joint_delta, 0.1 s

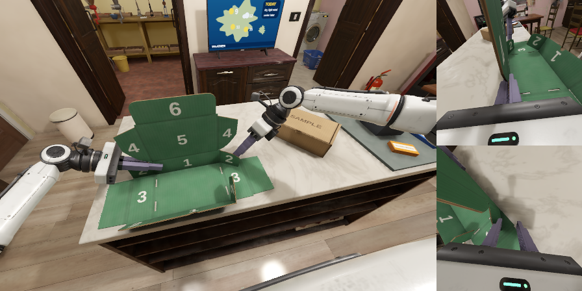R joints 85 55 -96 93 109 -58 -5, 511 -193 904, 10 49 -87, 59 -73 -34, 41. L joints 40 35 -37 73 112 -76 -80, 518 99 909, -1 -91 -42, -100 1 0, 3. Torso joints 378. Base. Head -14 46. Camera 148 -20 1349, 68 -17 -72, -25 -97 0

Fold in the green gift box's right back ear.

R534511463624379534732501 L498503501507498508504497 B500500500 E501500
